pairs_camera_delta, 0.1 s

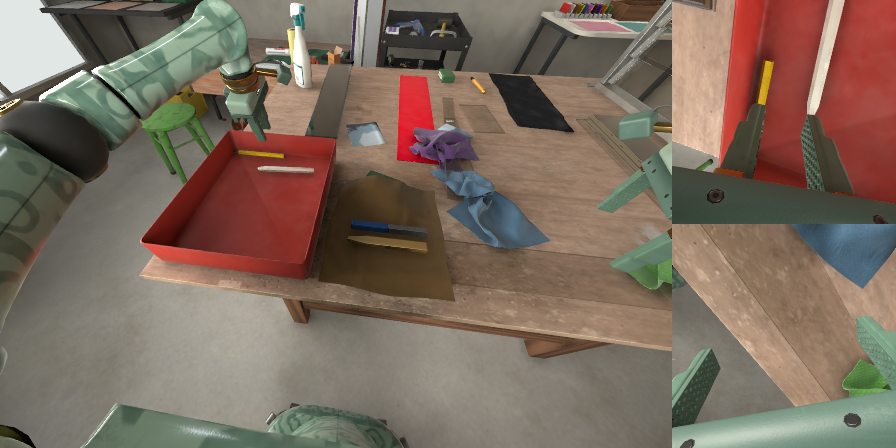R 413 10 335, 0 62 78, 47 -69 55, 110. L -181 -234 573, 3 40 92, -14 91 -39, 30. Base. Head 8 52. Camera 428, 0 -62 -79

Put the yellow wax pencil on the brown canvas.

R: position x=+0 y=+0 z=+0 | L: position x=-30 y=-11 z=+28 rotation rx=+1.0 ry=+0.0 rz=+0.1 | base forward=+0 left=+0 turn_left=+0.0
